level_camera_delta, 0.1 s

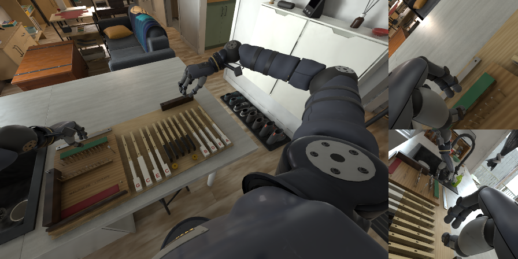R -26 367 471, -41 90 -13, -86 -43 -28, 13, tips 15 33 125, 24 61 125, 7 61 125, -10 41 66, -22 39 60. L -454 484 321, -1 100 8, 21 8 -98, 20, tips 15 -29 124, 24 -64 125, 6 -64 126, -10 -40 66, -21 -39 60. Base. Camera 1500, 0 79 62, 100 0 0

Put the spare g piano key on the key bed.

R500500500t500501500i500499500m500499500r500500500l501500500 L538496496499535500494t500496499i500502500m500503499r500500499l500499499 B500500500
